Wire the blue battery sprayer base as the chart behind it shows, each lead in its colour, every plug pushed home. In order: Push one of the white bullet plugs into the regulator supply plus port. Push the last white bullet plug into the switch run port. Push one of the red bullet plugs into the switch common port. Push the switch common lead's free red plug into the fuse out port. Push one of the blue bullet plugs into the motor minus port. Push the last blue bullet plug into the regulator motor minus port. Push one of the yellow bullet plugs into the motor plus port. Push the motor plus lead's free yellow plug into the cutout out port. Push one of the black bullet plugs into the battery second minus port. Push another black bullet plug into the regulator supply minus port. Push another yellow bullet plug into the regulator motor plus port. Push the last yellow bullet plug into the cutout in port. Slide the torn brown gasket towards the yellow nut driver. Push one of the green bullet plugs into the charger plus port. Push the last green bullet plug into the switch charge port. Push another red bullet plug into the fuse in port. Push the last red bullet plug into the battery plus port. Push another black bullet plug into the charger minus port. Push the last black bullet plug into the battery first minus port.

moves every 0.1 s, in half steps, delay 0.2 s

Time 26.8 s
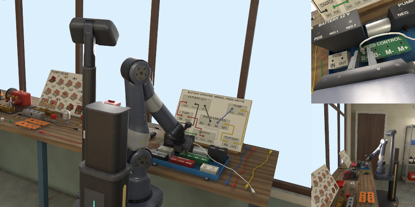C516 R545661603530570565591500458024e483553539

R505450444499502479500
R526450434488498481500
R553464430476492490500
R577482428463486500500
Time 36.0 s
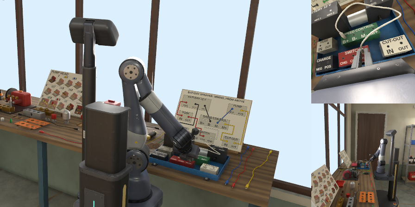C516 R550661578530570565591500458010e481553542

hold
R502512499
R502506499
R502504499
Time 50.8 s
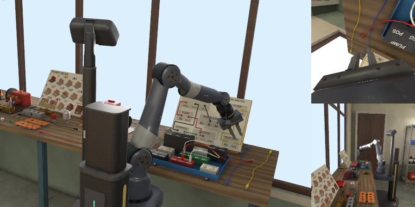C516 R614639607551584521415552501024e514558557

R565566511565546519500
R553572508561550521500
R537574507550546522500
R521574505539538519500
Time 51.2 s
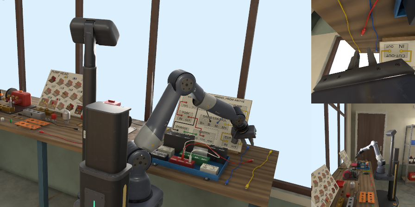C516 R629652610550575543418526550024e530565558

R507558506523524514500
R499540504510512509500
R498518501
hold
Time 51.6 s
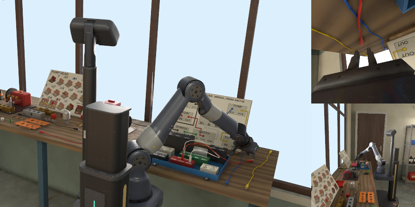C516 R634665611552570549431501572024e541572560

hold
R496510499
R494520501
R496518501
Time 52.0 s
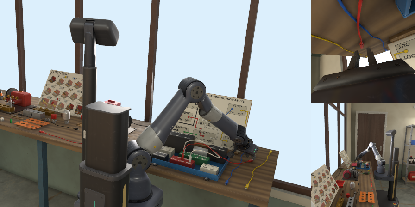C516 R634667611552570548432500573024e542573561

R498510500
R499508498
R499508498
R498508500
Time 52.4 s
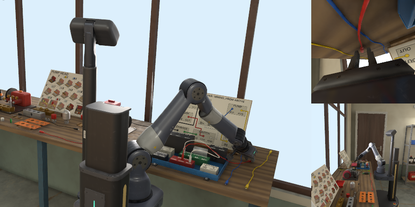C516 R633671611552570548432500573024e543574561

R500506500
hold
R500504500500500502500
R500504500500500502476
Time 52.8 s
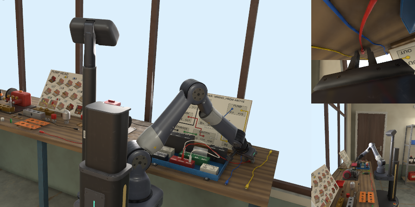C516 R633672611552570549432500573024e544574561

hold
hold
R495504505
hold
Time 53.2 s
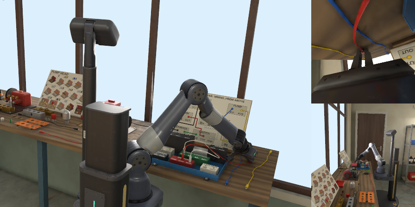C516 R634672611552571548432500573011e544574561

hold
hold
R498488500500500500500
R500468502501498496500
R499434514501494488500
